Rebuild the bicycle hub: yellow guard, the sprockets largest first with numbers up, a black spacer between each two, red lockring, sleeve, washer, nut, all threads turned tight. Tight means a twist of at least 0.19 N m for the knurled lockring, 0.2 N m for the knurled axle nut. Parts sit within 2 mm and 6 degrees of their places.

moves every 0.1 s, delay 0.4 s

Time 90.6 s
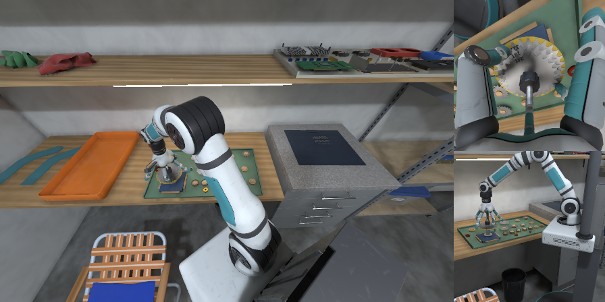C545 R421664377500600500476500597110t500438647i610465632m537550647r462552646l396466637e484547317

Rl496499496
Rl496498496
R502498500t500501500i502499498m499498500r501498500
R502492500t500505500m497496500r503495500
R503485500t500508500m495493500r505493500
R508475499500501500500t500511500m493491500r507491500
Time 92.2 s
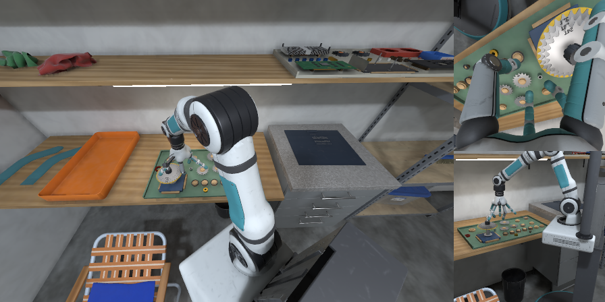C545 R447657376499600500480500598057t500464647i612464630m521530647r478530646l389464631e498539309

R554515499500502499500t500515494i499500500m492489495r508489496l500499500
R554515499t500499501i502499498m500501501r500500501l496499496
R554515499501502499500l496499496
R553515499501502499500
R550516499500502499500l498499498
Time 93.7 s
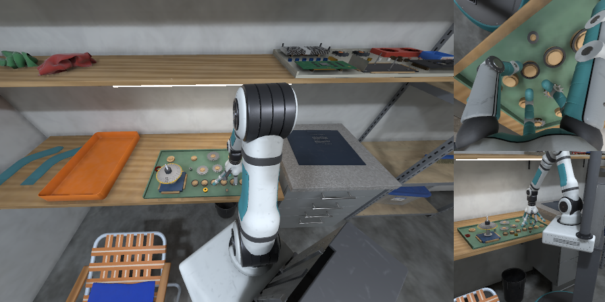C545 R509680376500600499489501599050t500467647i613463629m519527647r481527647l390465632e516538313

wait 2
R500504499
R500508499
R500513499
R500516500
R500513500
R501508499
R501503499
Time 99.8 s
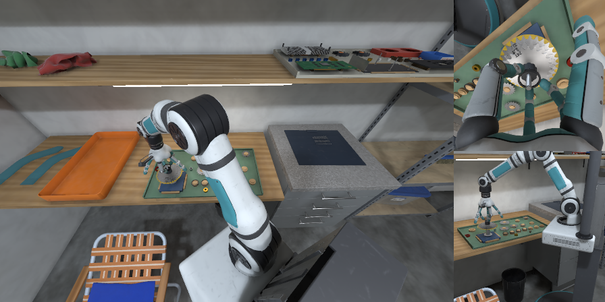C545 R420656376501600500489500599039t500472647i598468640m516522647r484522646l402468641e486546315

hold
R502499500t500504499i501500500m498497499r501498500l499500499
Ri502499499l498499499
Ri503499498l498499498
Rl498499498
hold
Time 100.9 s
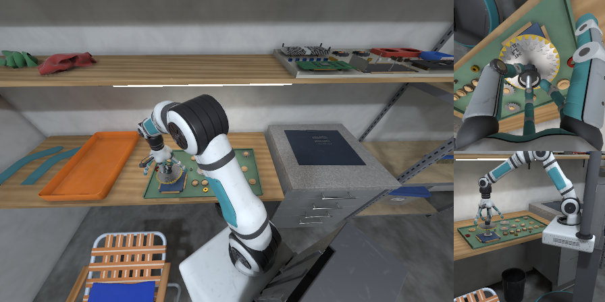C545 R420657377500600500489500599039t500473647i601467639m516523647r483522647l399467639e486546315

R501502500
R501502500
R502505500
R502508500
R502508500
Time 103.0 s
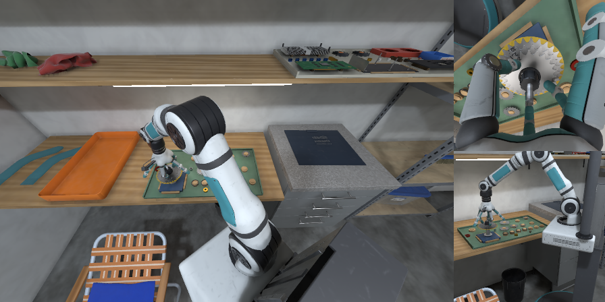C545 R421663376500600500489500599058t500463646i610464631m522531646r478530646l388463630e484547317

R502494500t500496500i498501501m502503500r498503500l502501502
R503486501t500486501i504499497m508511501r492511501l497499497
R507476505t500479502i507498494m511516501r488516501l495498495
R514472511t500483501m510514500r490514500
R524482520m506509500l498499498
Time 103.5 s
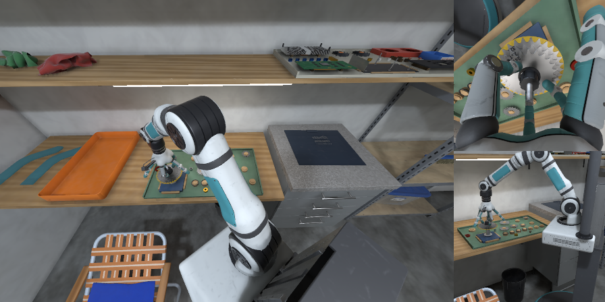C545 R421662376500600500489500599052t500466645i606465635m520528646r480528646l393465634e484547316

R532497528i503499497
R538510533i502499498
R539516535l496499496
R540518534i503499497
R540517534
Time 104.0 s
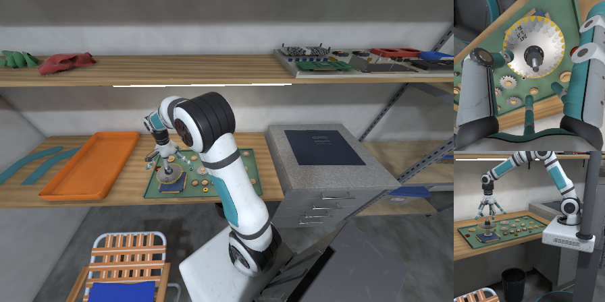C545 R430654385500600500489500599093t500445647i610464632m532544647r468544646l392465634e490545317

R540517534l498499498
R539518534
R539518534
R539518534
R539518533
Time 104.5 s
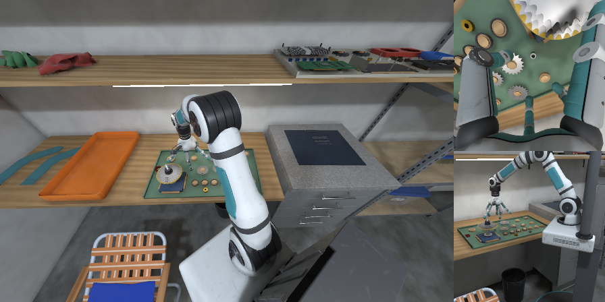C545 R450663403500600499489501599094t500445647i611464630m532544647r468544646l392465634e494549327

R536518531
R529519525
R521519518
R512515510
R506510504
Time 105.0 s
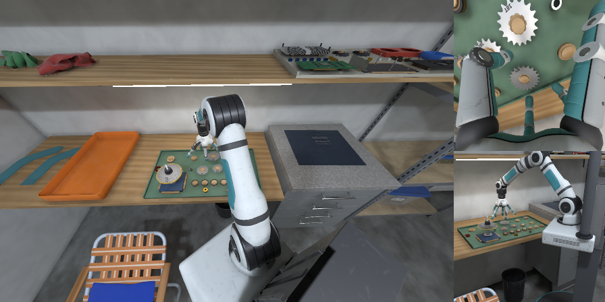C545 R470673421500600499489501599094t500445647i612464630m532544647r468544646l392465634e499557340

R502505500
hold
hold
hold
hold
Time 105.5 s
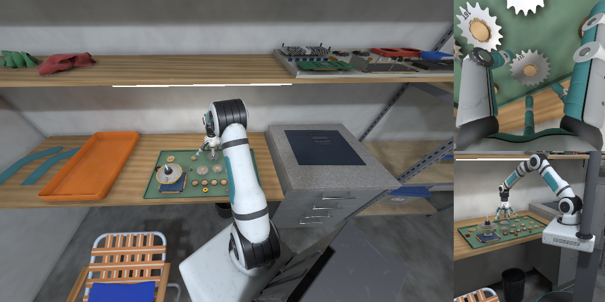C545 R476681427500600500489501599094t500445647i612464630m532544647r468544646l392465634e501562345

hold
R500499499
hold
R500499499
R500499499
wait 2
R500503499
R500507499
R500512499
R500515499
R500513499
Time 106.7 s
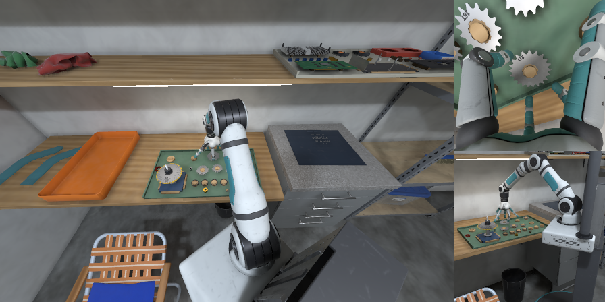C545 R476681427500600500489500599094t500445647i612464630m532544647r468544646l392465634e500562346

R500508499
hold
hold
Rt500502500i501500499m499499500r501499500l495499495
Rt500505500m497496500r503496500
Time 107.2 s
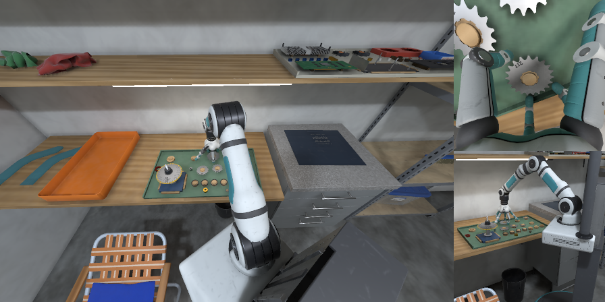C545 R476688427500600500489500599094t500445647i612464630m532544647r468544646l392465634e500565348

Rt500509500m495493500r505493500
Rt500505500m497496500r503496500
Rt500505500m497496500r503496500
Rt500503499m499498499r501499500
Rt500505499i499500500m498497499r502497500l498499498
R501498500i498501502l500500499
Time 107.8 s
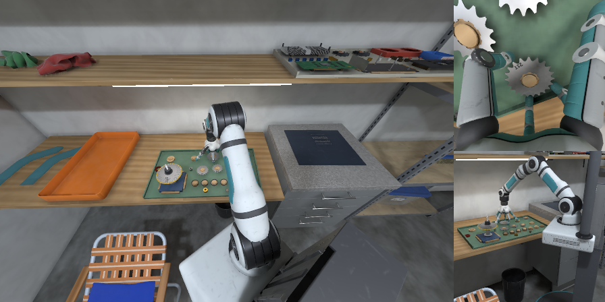C545 R476688427500600500489500599084t500451647i611464631m529540647r470541646l392465633e500565348

R501496500t500504499i497501502l501500501
R500494499i499500501
R500492499
R500489499i497501502l500500499
R501485500i499501501l501500500
R501486499
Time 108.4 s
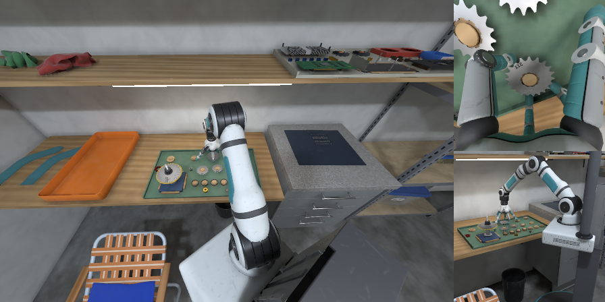C545 R476687427500600500489500599083t500452647i607465635m529540647r470540647l394466635e500564348

R501489499i498501501m497497499l505502503
R500494499i498500501r503498499
hold
Ri497501502m498497500
hold
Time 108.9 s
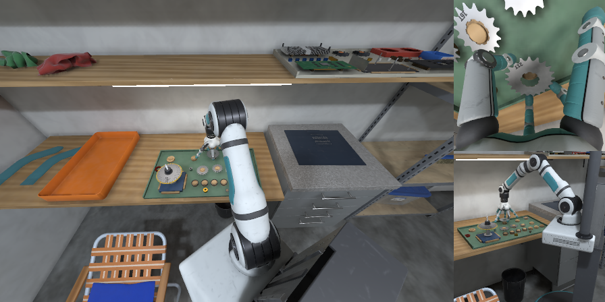C545 R476682427500600500489500599083t500452647i606466635m529540647r470540647l395466635e500562346

R501498499
R499493498
R496486496
R488479488
R479474479
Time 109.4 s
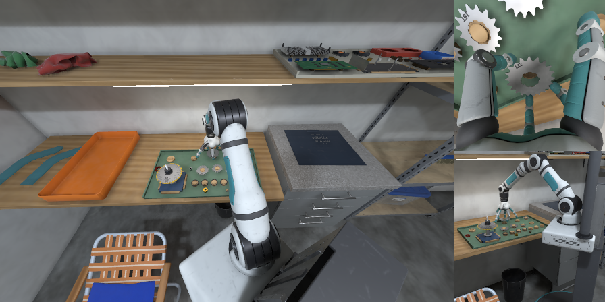C545 R476681427500600500489500599083t500452647i602467638m529540647r471541646l399467638e500562345

R471473472
R467474469
R465475467
R465475467
R465475467
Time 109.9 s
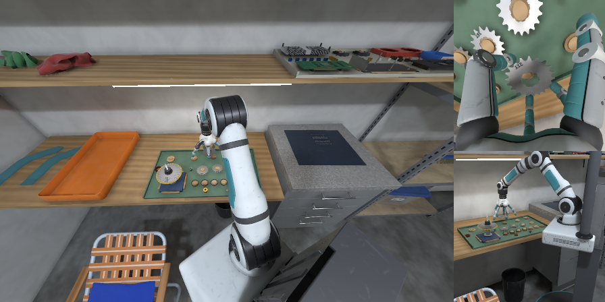C545 R469671420500600500489500599083t500452647i601467639m529540647r471541646l399468638e499556340

R465475467
R465475467
R465475467
R465477467
R465479467
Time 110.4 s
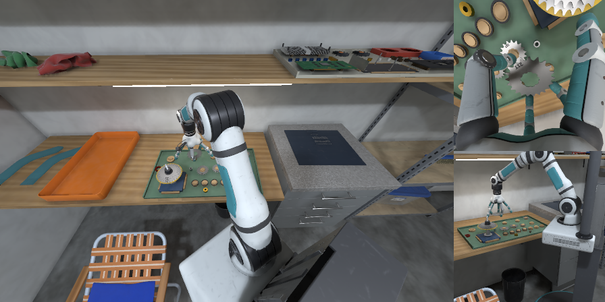C545 R448657401501600500489500599083t500452647i601467639m529540647r471541646l399468638e495547324

R467482469
R471488472
R477501478m496497499r502497499
R483514484
R491524491
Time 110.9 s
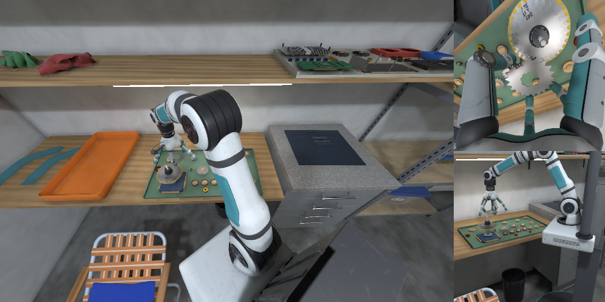C545 R431647385501600500489500599083t500452647i601467639m529540647r471541646l399468638e492543316

R497527495
R500521498
R501513499
hold
R501500500
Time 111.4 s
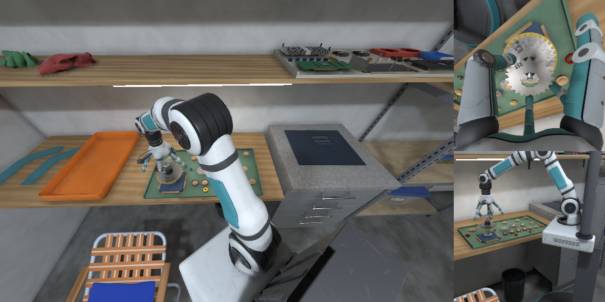C545 R421652377501600500489500599083t500452647i601467639m529540647r471540646l399468638e488544313

hold
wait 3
R503499500
hold
hold
Rm498497500
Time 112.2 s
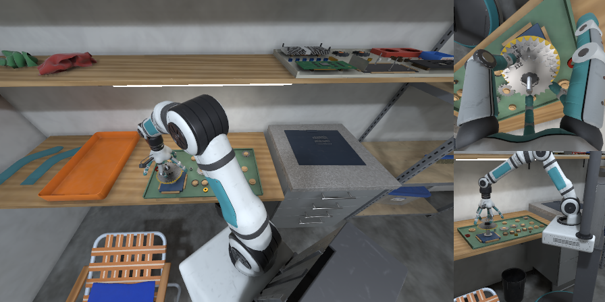C545 R420657376500600500489500599083t500452647i601467639m529540647r471540646l399468638e486546315

hold
hold
R501500500500499500500
R501502500
R501502500
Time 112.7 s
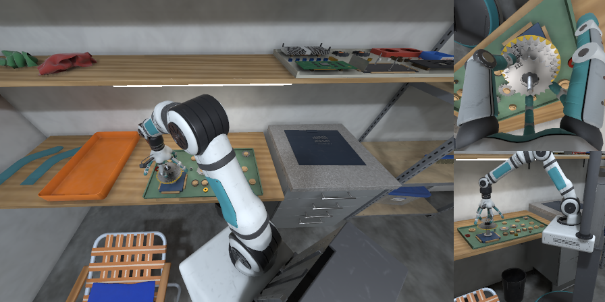C545 R421658376500600500489500599083t500452647i601467639m529541647r471540646l399468638e486546315

R501501499
R501501499
hold
hold
R502500500
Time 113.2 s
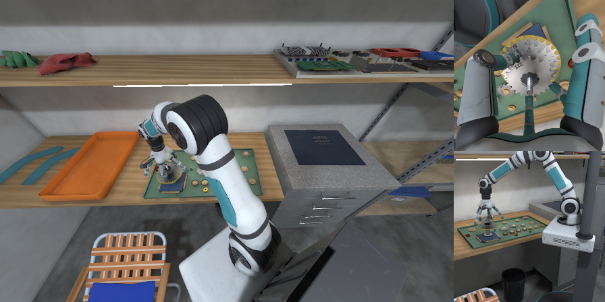C545 R421658376500600500488500599083t500452647i601467639m529541647r471540646l399468638e485546315

hold
R501501500
R501503500
R501506500
R502506500
R502505500t500502500m498497499r502498500
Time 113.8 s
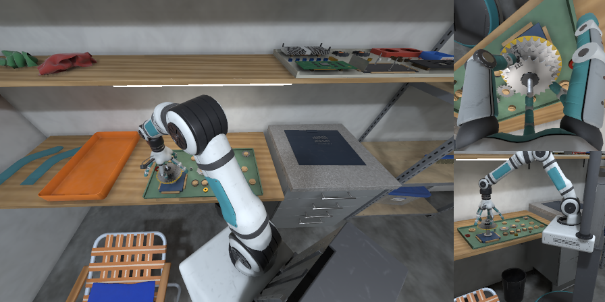C545 R421659376500600500488500599083t500452647i601467639m529540647r471540646l399468638e485546315

R501503499t500501500m499499500r501499500
R501501499t500499500m500501500r500501500
Rr500501500
Rt500499500m501501500r499501500
Rt500499500m501501500r499501500
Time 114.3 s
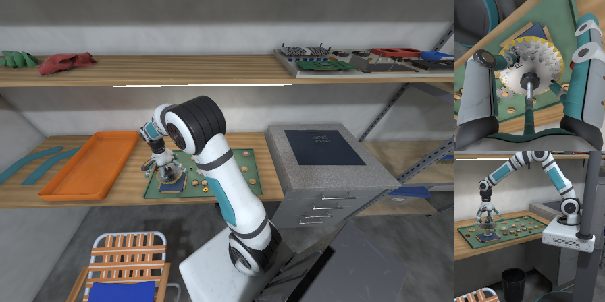C545 R421663376500600500488500599083t500451647i601467639m529540647r471540646l399468638e484547316

Rt500497500m502503500r498503500
Rt500493500i504499497m504505500r496505500l496499497
Rt500494500i508497494m503504500r497504500l493498495
Ri509497493l490497493
Ri508497494l492497494
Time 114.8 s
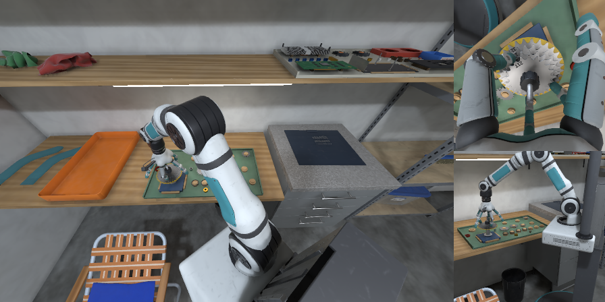C545 R421663376500600500488500599086t500450647i601467639m530542647r470542646l399468638e484547316

Ri505498496l495498496
Rl497499498
hold
Ri501500499
R502498500t500502500m499498500r501499501
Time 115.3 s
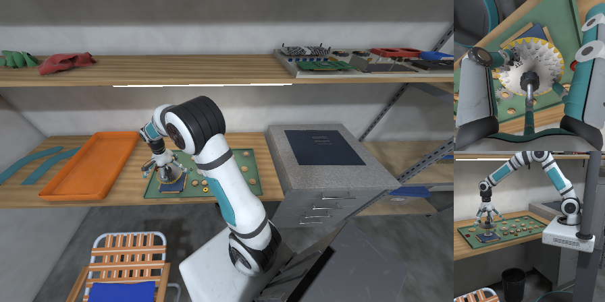C545 R421663376500600500488500599097t500444647i612464630m533546647r467546646l389464631e484547316

R502493500t500505500m497496500r503496501
R503486500t500509500m495493500r505493500
R509477500500501500500t500511500m494491500r507491500
R518473500500502500500t500511500m493490500r507490500l498499498
R532482499t500511500m493490500r507490500
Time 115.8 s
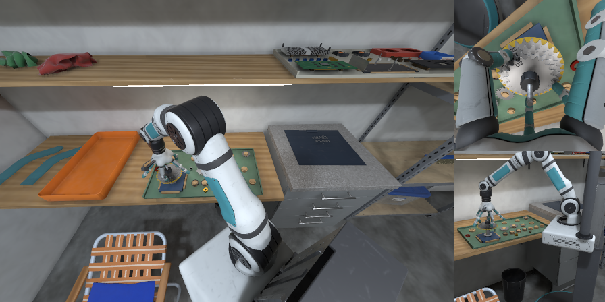C545 R421663376501600500488500599096t500444647i612464630m533545647r467546647l389464631e484547316

R543497499500501500500t500511500m493490500r507490500
R550509499500502500500t500504499m498497499r502497499
R552515499500502500500t500514495i496501503m492490496r507490496l502501502
R552517499500502500500t500502500i500499500m498498500r501498500l500500499
R552517499t500503499i500499500m498497499r502497499l501500500
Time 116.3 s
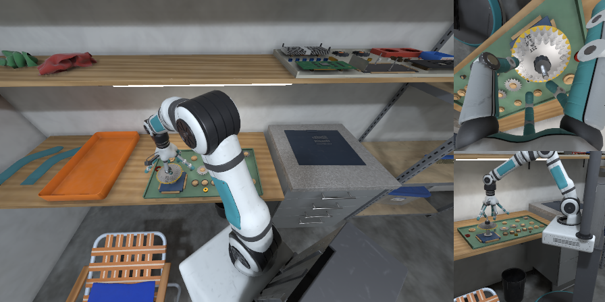C545 R433654376500600500490500600061t500462647i613464629m523531647r477531647l388463630e493541311

R552517499500501499500t500511496i497501503m494491496r507491496l502500501
R553517499500502499500t500498501i501500500m501501501r499501501l498499499
R553517498t500505499i499501501m497496499r503496499l501500501
R552517498500501500500t500492504i502500498m504505503r496505503l498500499
R550518499500502500500t500495502i502500498r498503502
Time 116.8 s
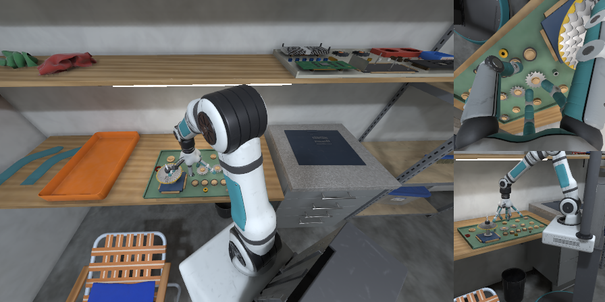C545 R460663376500600500493500600043t500471644i612463630m517524645r482525645l389464630e503537308

R547518499i504499496
R538519499501502499500i504499496
R528519499
R517515499500501499500
R508510499i502499497
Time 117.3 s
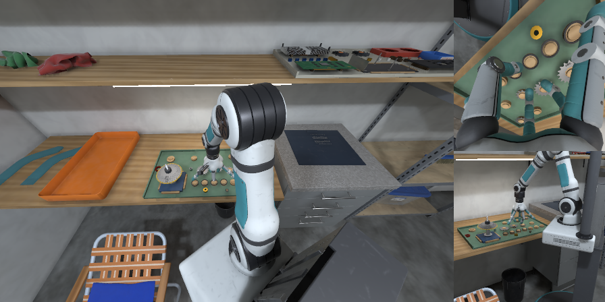C545 R484672376499600499496501600047t500468646i610465632m519525646r481526646l387463629e509537308

R502505500
hold
Ri502499498
Ri502499498
hold
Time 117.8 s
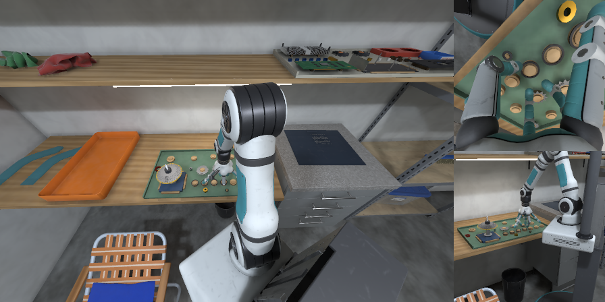C545 R495680375500600500498500600049t500467647i610465632m519526646r481526647l387463629e511538313

R501500499i504499496
R501502499
R500506499500501500500i503499498
R500511499
R500515500500501500500i504499496
R500515500500501500500i503499497
R500511500
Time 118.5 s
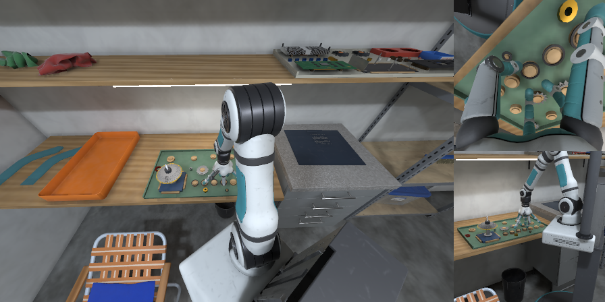C545 R495681375500600500498500600049t500467647i609465633m519526646r481526647l387463629e511538314

R501505499
R501501499
hold
Rt500502500m499499500r501498500
Rt500505500m497496500r503496500
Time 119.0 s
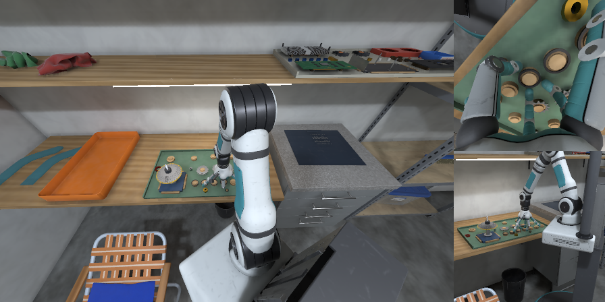C545 R495688375501600499500501600049t500467647i612464629m519526646r481526647l387463629e509541320

Rt500508500m495493500
Rt500505500m497496500r503496500
Rm497496500r503496500
Rt500503499m498498499r502498499
Rt500505498i495501504m497496498r503496498l503501503
R501499499i494502505l505502505
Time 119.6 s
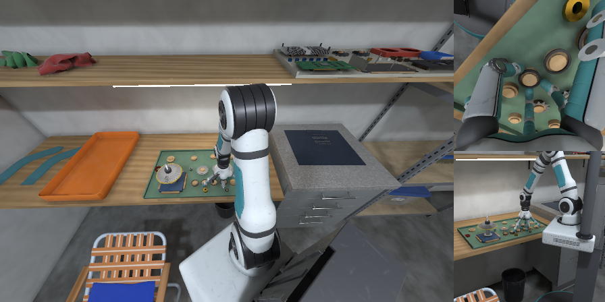C545 R495688375500600500500500600040t500472647i613464629m516522647r483523647l387463629e509541320

R501497499i494502505r502497498l506502505
R501494500i494502505m498497498l505502504
R500492500i494502504l504501503
R500489500i494502504l505501504
R501486499i494502504l506502504
R501487499
R501490499i497501502l502501501
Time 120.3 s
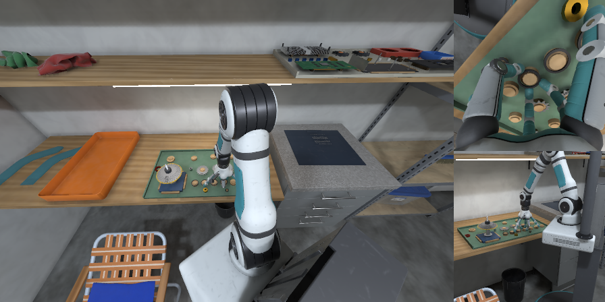C545 R495687375500600500500500600039t500472647i606465635m516522647r483522647l393466635e510541319

R500494500l503501502
hold
hold
hold
hold
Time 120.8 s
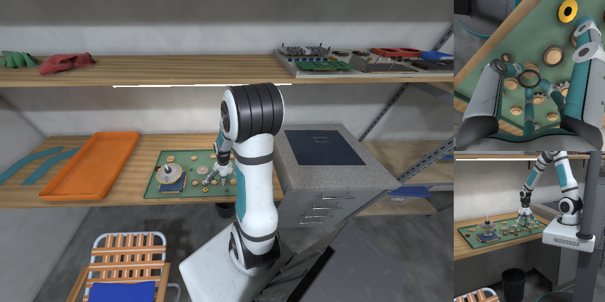C545 R495681375500600500500500600039t500473647i599468640m516522646r483522647l400468639e511538314

hold
hold
R501500499
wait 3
R498493499
R494487500
R484480500
R473475500
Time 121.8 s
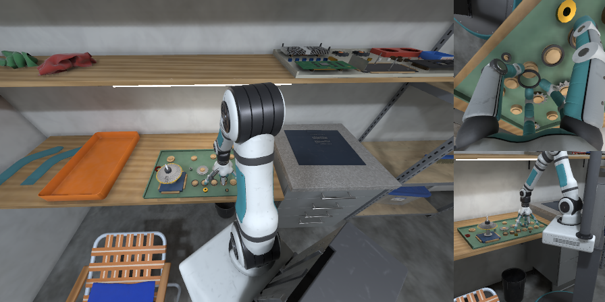C545 R495681375500600500500500600039t500473647i598468640m516522646r483522647l403469641e511538314

R462473500
R455474501
R453475501
R453476501500500501500
R453476501
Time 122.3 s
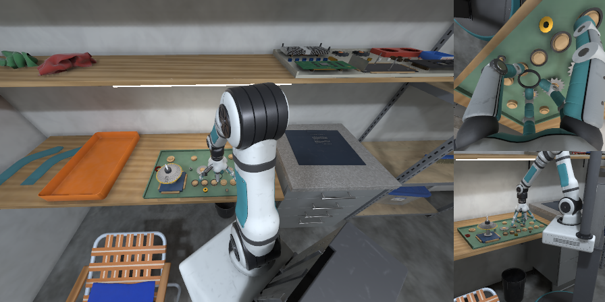C545 R483670375501600500500500600039t500473647i598468640m516522646r483522647l403469641e510536308

R453476501t500506497m499497499
R453476501
R453476501
R453477501t500504498r501497499l500500499
R454479501m498497499l499500499
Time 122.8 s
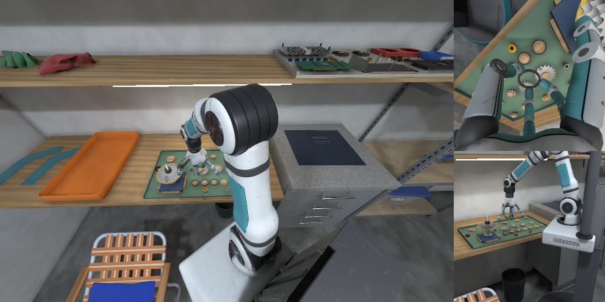C545 R460658376501600500500500600039t500473647i598468640m516522646r483522647l403469641e505536306

R456483501
R460489500i502500499l498499499
R469501500r502497499l498499499
R478513500i502499499
R487522500
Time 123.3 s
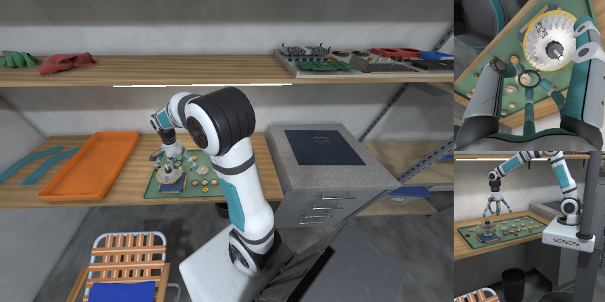C545 R432646376501600500500500600039t500473646i598468640m517522647r483523647l402469640e495540309

R494526500t500503499l499500499
R499521500i501500500
R501513500l499499499
Rm498498499
Ri501500499
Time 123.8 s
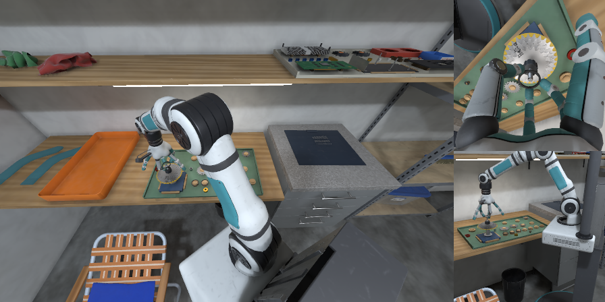C545 R421652376501600500500500600039t500473646i600467639m517522647r483523647l400468639e488544313

R501499500
hold
hold
R502500500
R502502500
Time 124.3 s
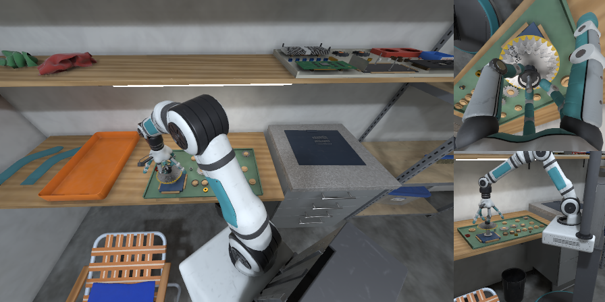C545 R420657376500600500500500600039t500473646i602467638m516522647r483523647l399467638e486546315

R502502500
R501502500
R501502500
R501502499
R502504499
R502506500
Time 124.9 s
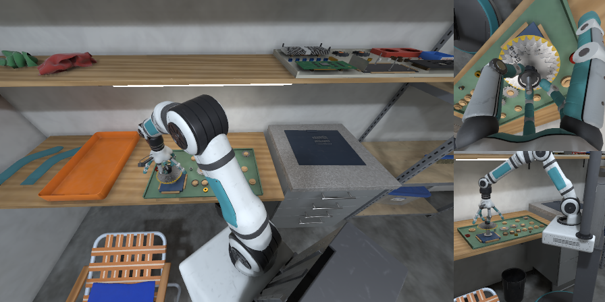C545 R420658377500600500500500600039t500473646i602467638m516522647r483523647l399467638e485546315

R501505500
R501504500t500503499i499500500r501498499
Rt500501500i499500500m500499500r500499500
R502501500t500499500i501500500m500501500r500501500
Ri501500500m501501500
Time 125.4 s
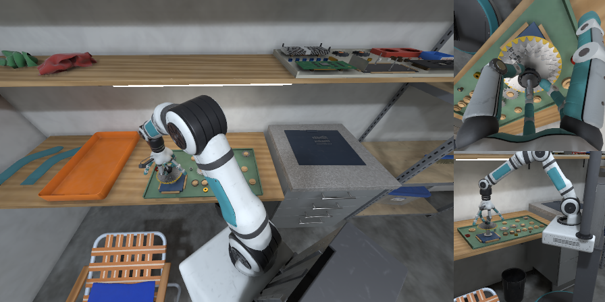C545 R420660376500600500500500600039t500473646i602467638m516522647r483523647l399467638e485547316

Rt500499500r499501500
Rt500499500m501502500r499502500
Rt500496500m503504500r497504500
Rt500493500i503499497m505507500r496506500l496499497
Rt500492501i507497494m505507501r495507501l492498494
